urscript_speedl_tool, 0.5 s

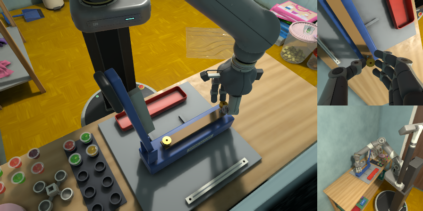R 217 548 426, 1 100 5, -1 -5 100, 22, tips 0 -23 175, 30 19 177, 0 23 178, -30 19 177. Base. Camera 686, 0 80 60, 100 0 0

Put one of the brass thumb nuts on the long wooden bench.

speedl(in_tool([-0.119, 0.159, 0.001, 0.00, 0.01, -0.07]), a=5)
rq_move(242)
set_thumb([0.000, 0.000, 0.000])
set_index([0.000, 0.000, 0.000])
set_middle([0.000, 0.000, 0.000])
set_ring([0.000, 0.000, 0.000])
set_base([0.000, 0.000, 0.000])
